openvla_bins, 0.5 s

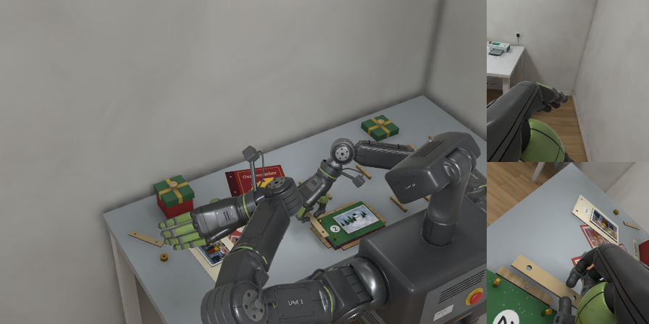R 191 164 2000, 1 78 63, -86 33 -39, 6, tips 18 31 107, 18 60 108, 7 45 63, -10 43 56, -22 41 51. L -119 118 1471, -60 16 78, 73 -30 62, 96, tips 15 12 123, 21 -106 124, 4 -106 125, -13 -107 122, -28 -104 102. Base. Camera 2250, 0 -77 -64

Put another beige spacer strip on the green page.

130 130 129 127 127 124 0 128 128 128 128 128 128 128 128 128 128 128 128 128 128 128 128 128 128 128 128 128 255 128 128 128 128 128 128 128 128 128 128 128 128 128 128 128 128 128 128
